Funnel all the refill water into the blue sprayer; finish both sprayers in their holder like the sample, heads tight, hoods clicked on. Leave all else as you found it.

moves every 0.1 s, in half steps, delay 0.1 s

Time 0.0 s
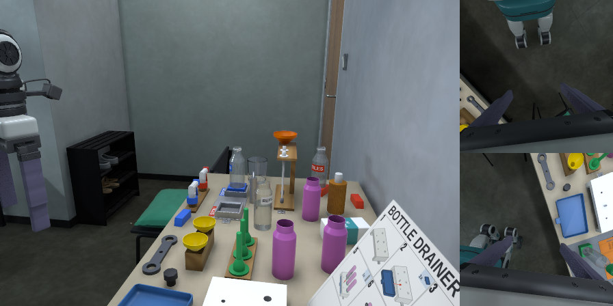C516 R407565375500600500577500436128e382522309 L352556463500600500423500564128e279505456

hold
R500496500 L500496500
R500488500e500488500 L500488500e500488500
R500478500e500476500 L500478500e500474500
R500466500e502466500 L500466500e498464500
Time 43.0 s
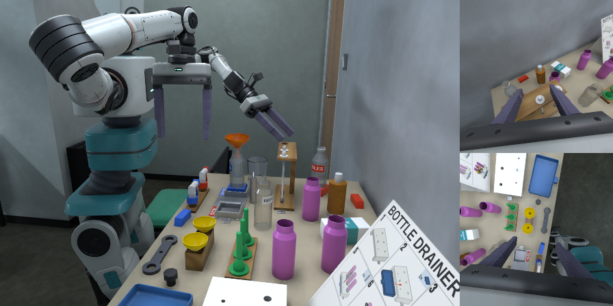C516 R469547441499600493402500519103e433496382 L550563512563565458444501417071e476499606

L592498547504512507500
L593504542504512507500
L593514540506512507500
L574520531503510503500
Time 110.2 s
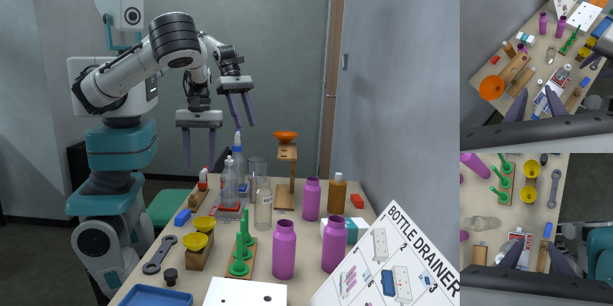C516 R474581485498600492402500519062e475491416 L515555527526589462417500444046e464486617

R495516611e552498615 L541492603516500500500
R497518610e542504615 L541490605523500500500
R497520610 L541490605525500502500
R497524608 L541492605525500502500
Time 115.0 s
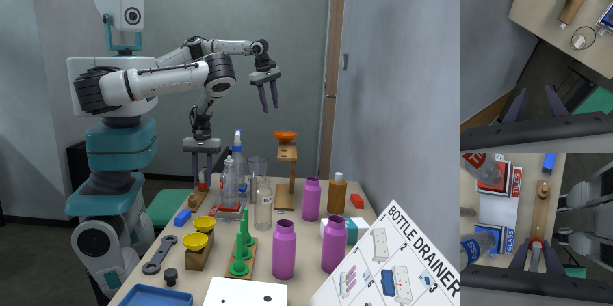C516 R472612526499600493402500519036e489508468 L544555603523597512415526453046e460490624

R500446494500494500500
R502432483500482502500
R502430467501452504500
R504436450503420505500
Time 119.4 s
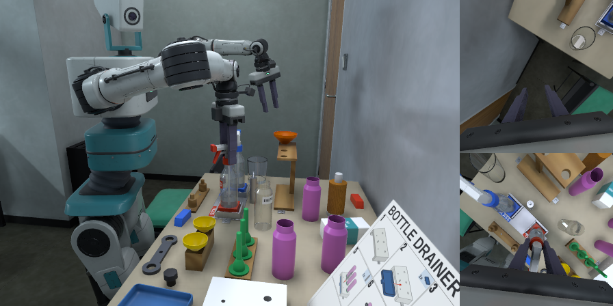C516 R497576483502600501543500410036e476503410 L544555602523597512416526453046e460490624

R500506500500518502500
R500508500500540502500
R500508500500566502500
R500508500500590502500e501490506
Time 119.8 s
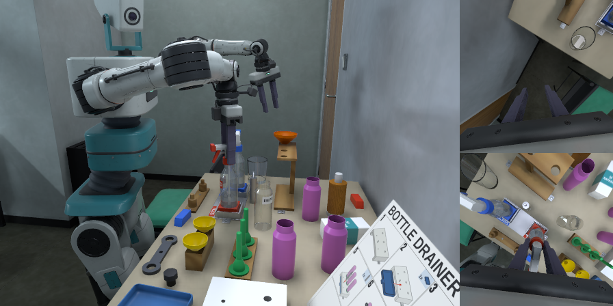C516 R497576483502600500508500400036e476503411 L544555603523597512416526453046e460490624

R500508500500604502500e502488508
R500508500500606502500e501490506
R500508500502606501500e499492504
R500508500502608501500e499492504
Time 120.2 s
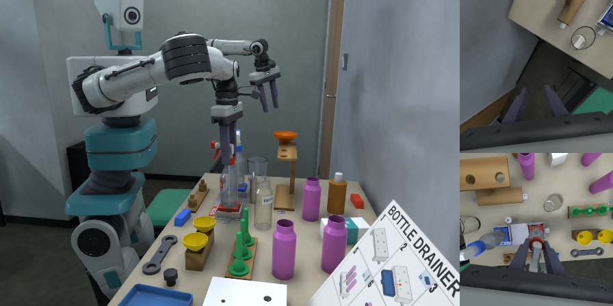C516 R497576483502600499435500424036e476500412 L544555603523597512416526453046e460490624

R500508502502608501500e499490502
R500506500502606501500
R500506500502606501500
R500506502502608501500
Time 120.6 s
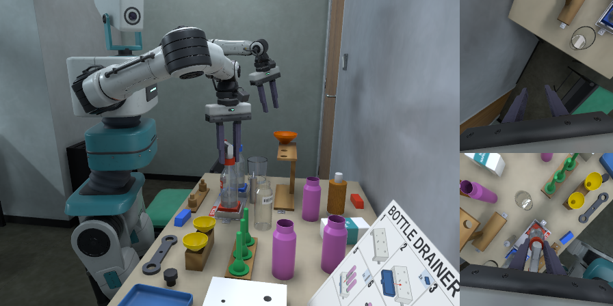C516 R497576483501600498401500483036e476497413 L544555603523597512416526453046e460490624

R500506502502608500500e498492500
R500506500502606500500
R500506500502606500500e494486500
R500508500502608500500
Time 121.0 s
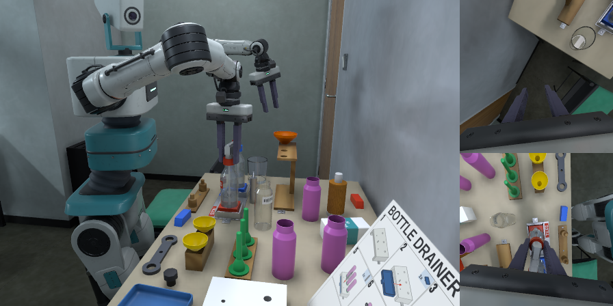C516 R497577483499600498419500558036e476495414 L544555603523597512415526453046e460490624

R500508500501608498500
R500506500501608498500e494486500
R500508500501608498500
R502508500501606498500
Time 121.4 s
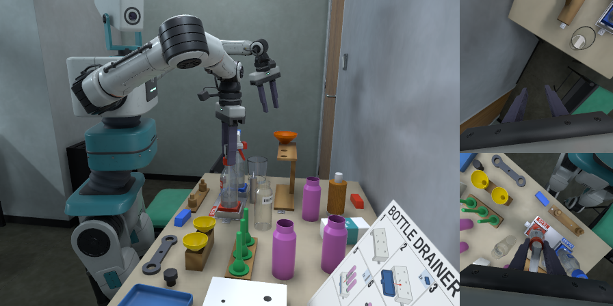C516 R497577483498600500486500599036e475492414 L544555603523597512416526453046e460490624

R502508500500606498500e493480504
R502508500500608498500
R500506500500608498500
R500506500500606498500
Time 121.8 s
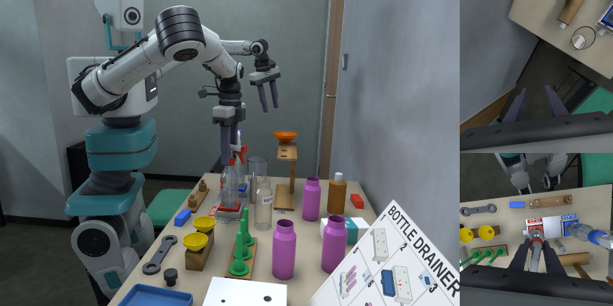C516 R497577483498600501561500580036e473488415 L544555603523597512415526453046e460490624

R500506500498606499500
R502506500498600500500e495476514
R501506498498578500500
R500506498498554499500
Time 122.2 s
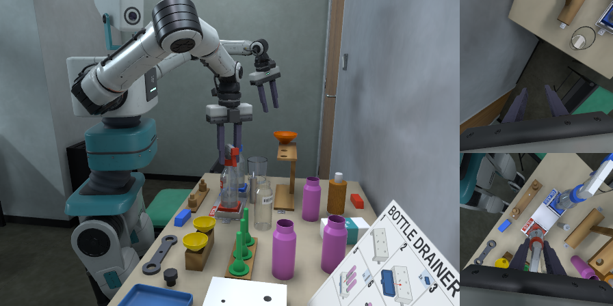C516 R497577484499600502598500522036e472484416 L544555603523597512416526453046e460490624

R500506498498528499500
R500506498498510500500
hold
hold
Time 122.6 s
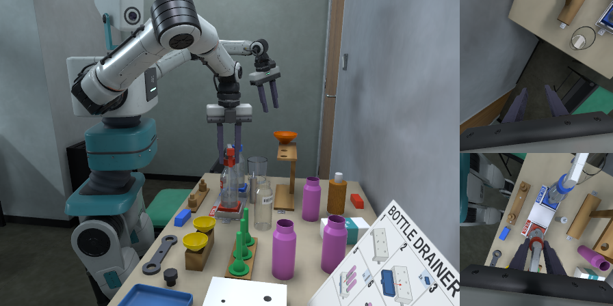C516 R497577484500600502600500510036e471483417 L544555603523597512415526453046e460490624

hold
R500504498498500500540
R500504498498500500540
R500502498498500500540
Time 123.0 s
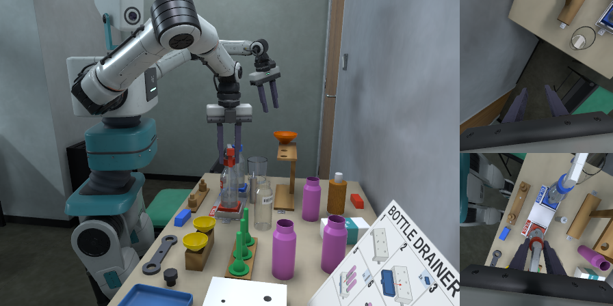C516 R497577483500600502600500510042e471483417 L544555603523597512415526453046e460490624

R500500500498498500540
R500498500498484499540
R500498500500464498540
R500500500500434500525
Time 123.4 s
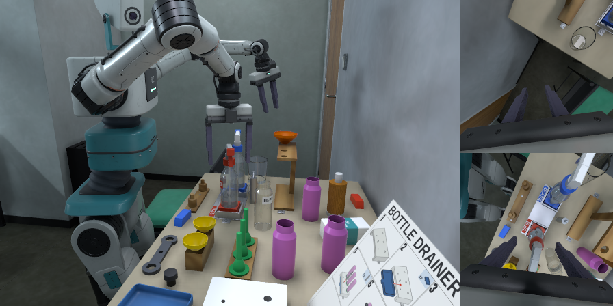C516 R497577483500600501596500529128e472483417 L544555603523597512415526453046e460490624

R500500500500410500500
R500500500500400500500
R500500500500398500500e505516495
R500502500500398500500
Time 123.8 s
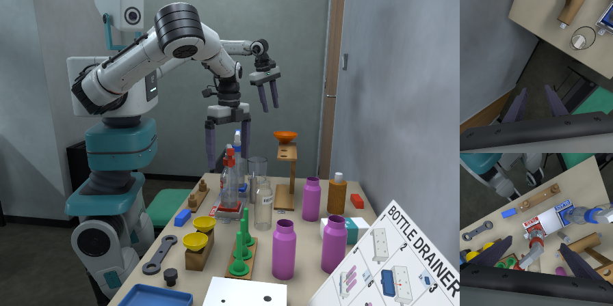C516 R497577483499600501558500581128e473488415 L544555603523597512415526453046e460490624

R500500500500396500500
R500500500500396500500
R502500500500396500500e505514497
R500500500500396500500
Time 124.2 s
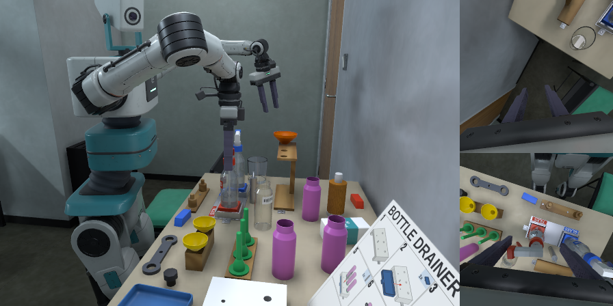C516 R497577483499600500474500597128e475492414 L544555603523597512415526453046e460490624

R500500500500398500500
R500502500500398500500
R500500500500396500500e503510497
R500500500500396500500
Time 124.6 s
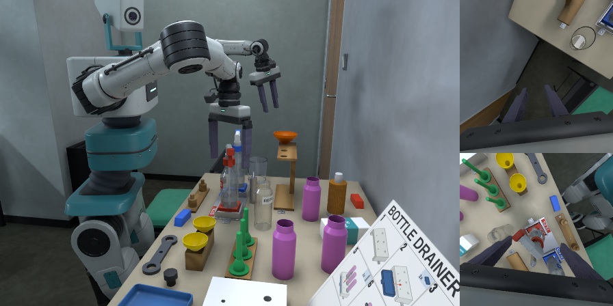C516 R497577483499600499419500559128e476495414 L544555602523597512415526453046e460490624

R500500500500396500500
R500502500500398500500
R500500500500404500500e502510500
R500500500500424500500
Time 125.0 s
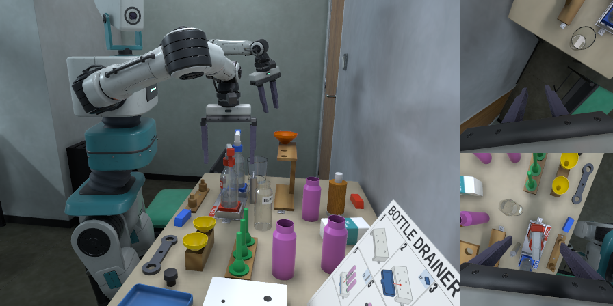C516 R497577483500600499401500487128e476498413 L544555603523597512415526453046e460490624

R500500500500450500500
R500500500500476500500
R500500500500492500500
hold
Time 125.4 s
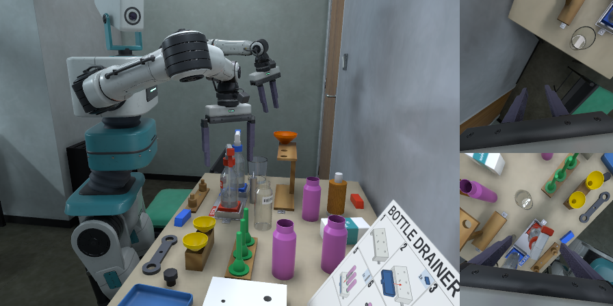C516 R497577483501600499407500463128e476499412 L544555603523597512415526453046e460490624

hold
hold
R500500500500500500460
R500500500500500500460
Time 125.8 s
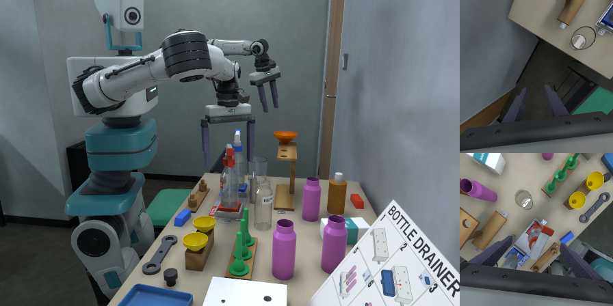C516 R497577483501600499407500463128e476499412 L544555603523597512415526453046e460490624

R500500500500500500460
hold
R500500500500500500460
R500500500500500500460
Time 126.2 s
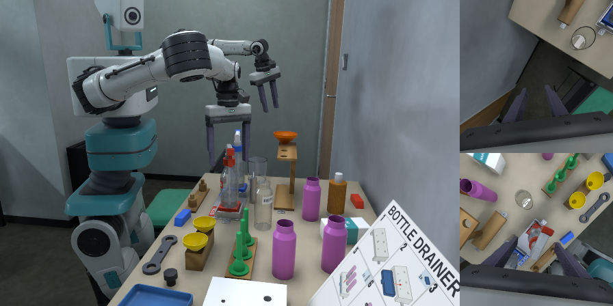C516 R497577483501600499407500463088e476499412 L544555603523597512415526453046e460490624

R500500500500500500460
R500500500500500500460
R500500500500500500460
R500500500500500500460
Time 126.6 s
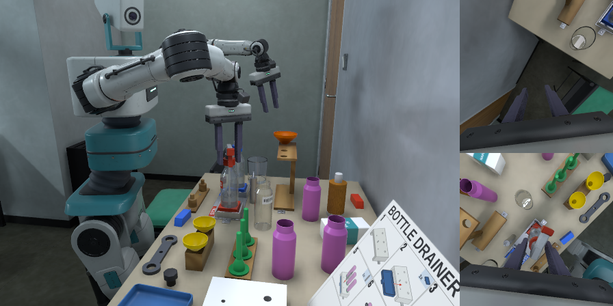C516 R497577483501600499407500463036e476499412 L544555603523597512415526453046e460490624

R500500500500500500490
R500500500500500500490
R500500500500508500490
R500500500500524500500
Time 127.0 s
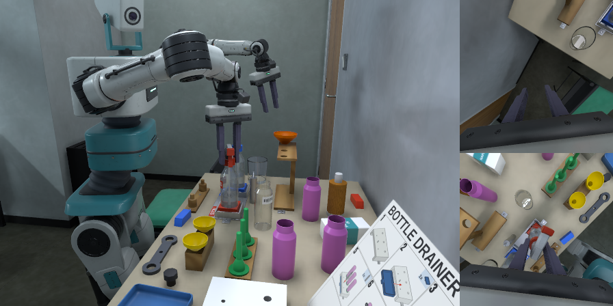C516 R497577483501600499406500465036e476499412 L544555603523597512415526453046e460490624

R500500500500548500500e499490504
R500500500500576500500
R500500500500596500500
R500500500500606500500e497484505
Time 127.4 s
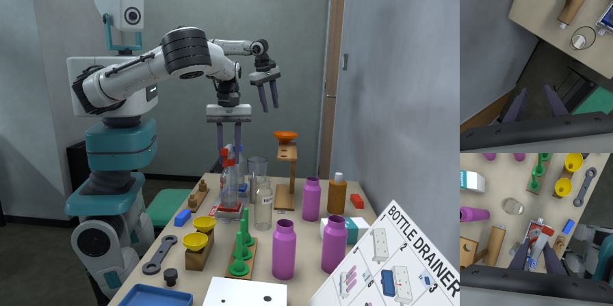C516 R497577483500600499401500517036e476497413 L544555603523597512415526453046e460490624

R500500500500608500500
R500500500500608500500
R500500500500608500500e495484503
R498500500500608500500
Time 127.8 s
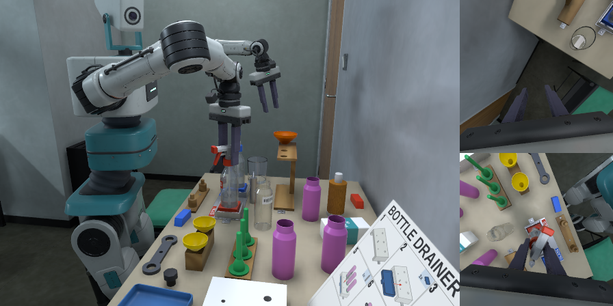C516 R497577483499600499445500583036e475494414 L544555603523597512415526453046e460490624

R498500500500608500500
R500500500500608500500
R500500500500608500500e495482503
R500500500500608500500
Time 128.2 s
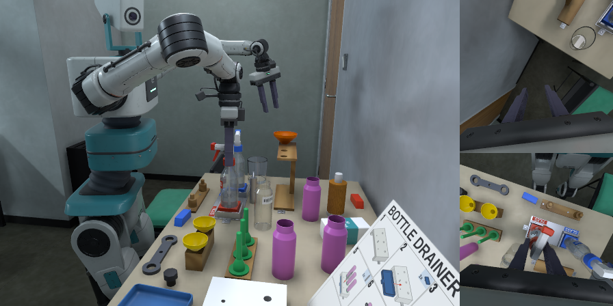C516 R497577483499600500523500597036e474490414 L544555603523597512415526453046e460490624

R500500500500606500500
R500500500500600500500e491478506
R500500500500590500500
R498500500500570500500
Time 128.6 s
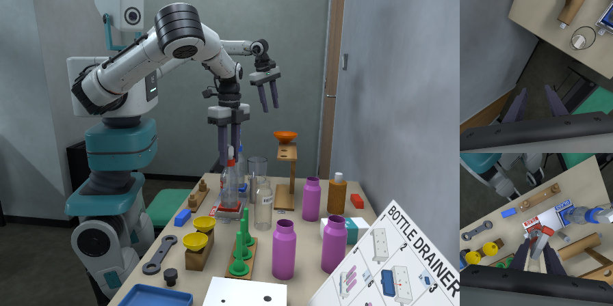C516 R497577483499600501582500557036e473486416 L544555603523597512415526453046e460490624

R500500500500556500500
R500500500500554500500
R500500500500554500500
R500500500500550500500
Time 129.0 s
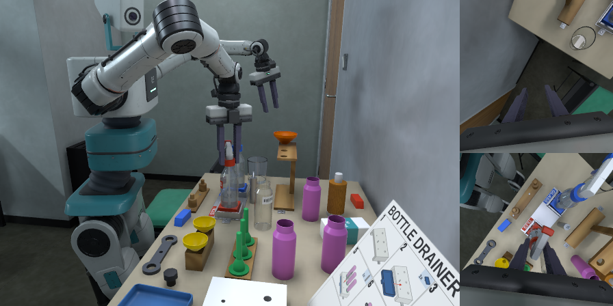C516 R497577483500600501597500523036e472485416 L544555603523597512416526453046e460490624

R500500500500542500500
R500500500500530500500
hold
hold
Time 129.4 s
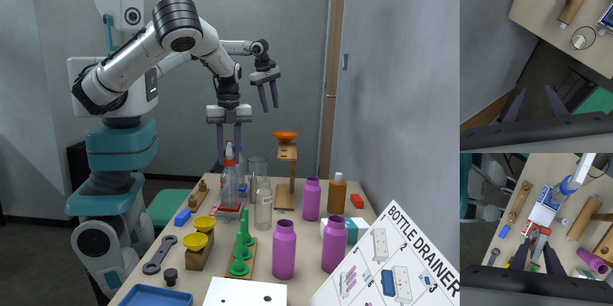C516 R497577484500600502599500514035e472484417 L544555603523597512415526453046e460490624

hold
hold
hold
hold
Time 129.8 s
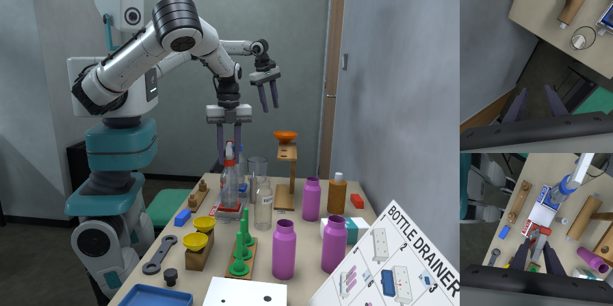C516 R497577484500600502599500513035e472484417 L544555603523597512415526453046e460490624

hold
R500500498500512500521
hold
hold
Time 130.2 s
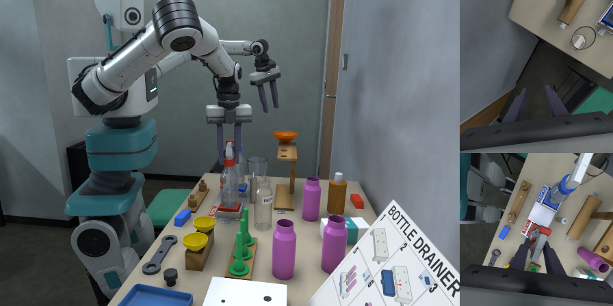C516 R497577484500600502599500512035e472484417 L544555603523597512415526453046e460490624

hold
hold
R500500502500504500500
R500496502
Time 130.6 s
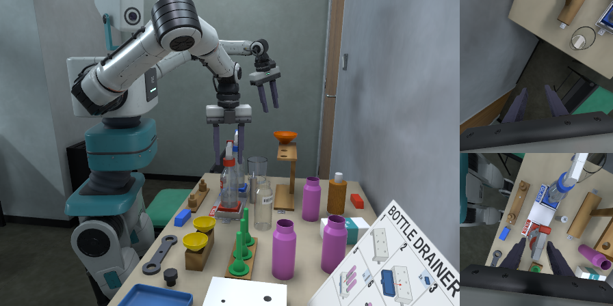C516 R497577483500600501600500508056e472484417 L544555603523597512415526453046e460490624

R500480500
R500458500
R500430500
R500410500500494500500e474466496
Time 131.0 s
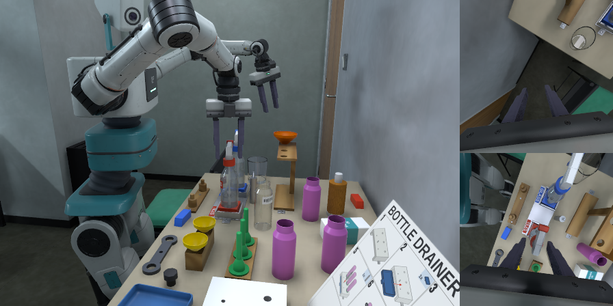C516 R497568483500600502600500507056e469481416 L544555603523597512415526453046e460490624

R498412499496474501500
R495426497494452501500
R493442498495436503500
R488458495495428505500
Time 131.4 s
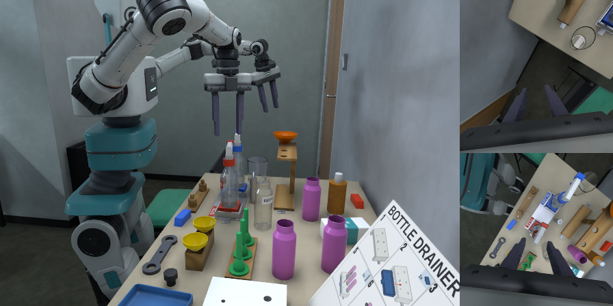C516 R496552483499600499592501538056e466476416 L544555603523597512415526453046e460490624

R477480491493424506500
R469500491493422506500
R467518492493422506500
R471530491496424507500e510516498
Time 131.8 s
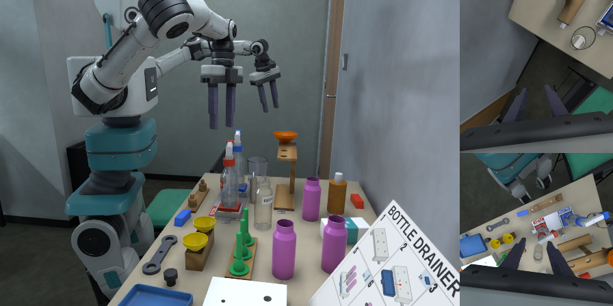C516 R489551481497600492549508587056e468479415 L544555603523597512415526453046e460490624

R473534492496424509500
R476536494495424512500
R478536493495424512500
R478536493497422513500
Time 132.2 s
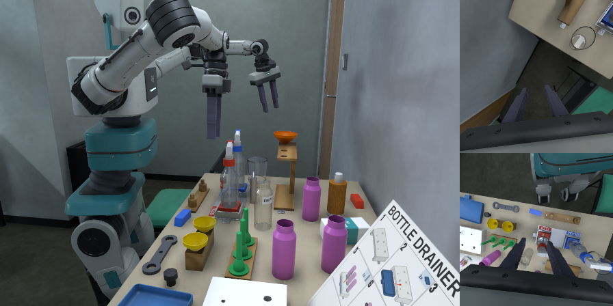C516 R484558480496599487501513599056e471484416 L544555603523597512415526453046e460490624

R478538493498424515500
R478538493498424515500e516522506
R478536493498424515500
R480536493498424515500
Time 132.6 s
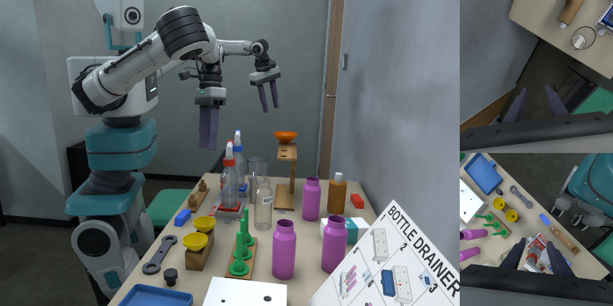C516 R479566478494598482445512583056e475489417 L544555603523597512415526453046e460490624

R480538493498424517500
R478540493499428519500
R471550493498438517500
R467562492499450513500
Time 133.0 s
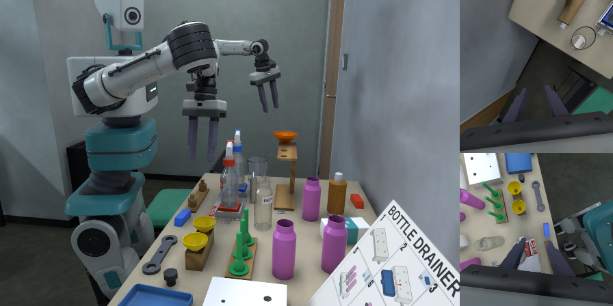C516 R474576477492597476410503543056e479497419 L544555603523597512415526453046e460490624

R458578490500472508500e515536511
R454590491e516540506
R456596490e517550510
R463590493e516552514
